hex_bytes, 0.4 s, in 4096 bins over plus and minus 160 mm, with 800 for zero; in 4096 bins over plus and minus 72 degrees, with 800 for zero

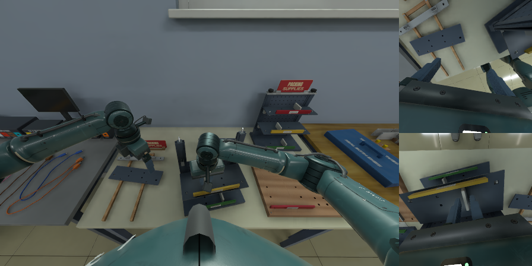R 24 491 266, 0 100 4, -98 0 -20, 21. L -219 416 305, 0 100 0, 79 0 -61, 110. Base. Head 0 42. Camera 642, 0 67 74, 100 0 0

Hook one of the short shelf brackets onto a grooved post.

8267566DE7F07BF900C7F800800800800800800009800800800800800
